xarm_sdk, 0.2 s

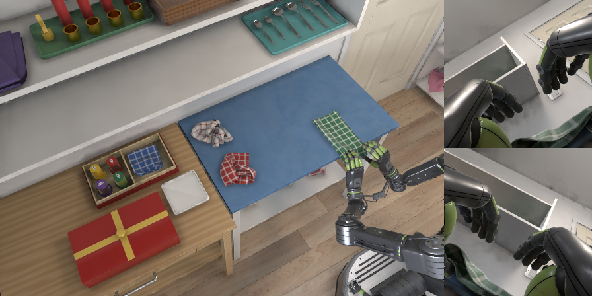R 542 -43 812, 95 31 1, -5 12 99, 57, tips 15 11 124, 21 83 125, 4 84 126, -12 83 121, -26 83 111. L 545 34 816, 97 -25 -1, 3 13 -99, 58, tips 15 -10 124, 21 -82 125, 4 -83 126, -12 -83 122, -27 -86 110. Base. Camera 56 880 2206, 49 -23 -84, -48 -88 -4
right.set_servo_cartesian([542.4, -43.2, 812.2, 89.7, 7.5, 108.2])
right.set_gripper_position(505)
right.move_thumb(15.5, 11.3, 124.1)
right.move_index(21.1, 83.1, 125.3)
right.move_middle(3.6, 83.6, 125.5)
right.move_ring(-12.1, 83.4, 121.1)
right.move_little(-26.3, 82.6, 110.9)
left.set_servo_cartesian([544.9, 34.2, 816.4, -90.3, 7.4, -104.7])
left.set_gripper_position(513)
left.move_thumb(15.1, -9.7, 124.4)
left.move_index(21.0, -81.9, 125.2)
left.move_middle(4.2, -83.4, 125.5)
left.move_ring(-12.4, -83.4, 121.5)
left.move_little(-27.2, -85.6, 109.7)
base.move(0.0, 0.0, 0.0)

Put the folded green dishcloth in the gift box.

right.set_servo_cartesian([542.0, -44.0, 809.9, 89.7, 7.5, 108.2])
right.set_gripper_position(432)
right.move_thumb(15.4, 14.7, 124.1)
right.move_index(21.1, 78.0, 125.3)
right.move_middle(3.6, 78.5, 125.6)
right.move_ring(-12.1, 78.4, 121.1)
right.move_little(-27.2, 86.1, 109.0)
left.set_servo_cartesian([545.2, 35.5, 814.4, -90.3, 7.4, -104.7])
left.set_gripper_position(440)
left.move_thumb(15.0, -13.2, 124.4)
left.move_index(21.0, -76.8, 125.2)
left.move_middle(4.2, -78.3, 125.5)
left.move_ring(-12.4, -78.3, 121.5)
left.move_little(-27.2, -83.4, 109.2)
base.move(0.1, 0.1, 0.0)
